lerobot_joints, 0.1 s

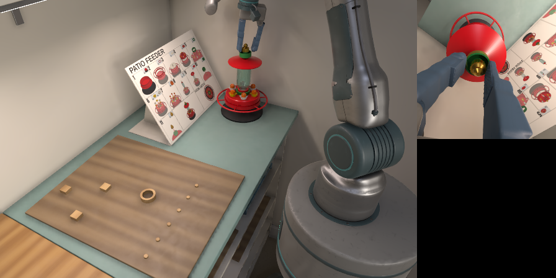R joints 41 25 83 6 70 20, 490 -365 268, 9 5 -99, 89 45 10, 34. Torso joints 180. Base. Camera 64 645 694, 39 -69 -61, -88 -48 -1
{"j1.pos": 40.8, "j2.pos": 25.0, "j3.pos": 83.2, "j4.pos": 6.0, "j5.pos": 70.1, "j6.pos": 20.4, "grip.pos": 38, "t1.pos": 179.8, "forward.pos": 0.0, "left.pos": 0.0, "turn_left.pos": 0.0}

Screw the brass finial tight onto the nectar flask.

{"j1.pos": 40.9, "j2.pos": 25.1, "j3.pos": 83.1, "j4.pos": 6.0, "j5.pos": 70.2, "j6.pos": 20.4, "grip.pos": 18, "t1.pos": 179.8, "forward.pos": 0.1, "left.pos": 0.0, "turn_left.pos": 0.0}
